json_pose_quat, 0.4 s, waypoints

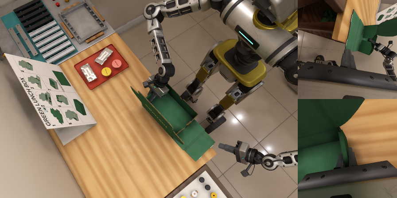R 484 -119 32, 47 4 -88, 10 -100 0, 9. L 346 283 31, 38 -75 -54, 5 -57 82, 0. Base. Camera 719 194 1038, -21 -29 -93, -81 58 0
{"right": {"position": [0.484, -0.119, 0.032], "rotation": [0.010, -0.969, -0.048, -0.242], "gripper": 0.009}, "left": {"position": [0.346, 0.283, 0.031], "rotation": [0.450, 0.871, 0.109, 0.161], "gripper": 0.000}, "base": [0.000, 0.000, 0.000]}

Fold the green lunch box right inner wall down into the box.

{"right": {"position": [0.483, -0.120, 0.012], "rotation": [0.009, -0.969, -0.047, -0.242]}}
